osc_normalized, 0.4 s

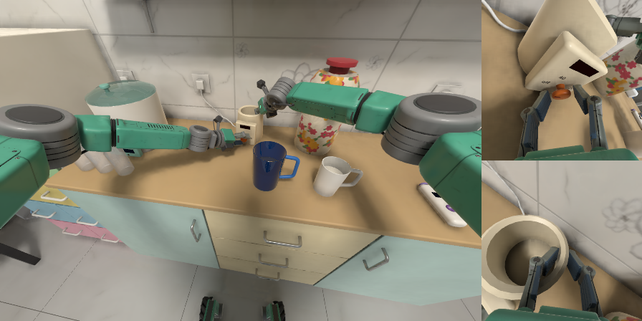R 813 -53 116, 74 22 -64, 34 -94 8, 13. L 705 19 39, 59 -69 -41, -18 -61 77, 41. Camera 129 5 440, 74 3 -67, 5 -100 0

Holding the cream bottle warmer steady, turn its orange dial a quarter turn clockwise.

[0.000, 0.000, 0.000, 0.000, 0.000, 0.000, 0.86, 0.002, 0.001, 0.001, 0.000, 0.000, 0.000, 0.97]
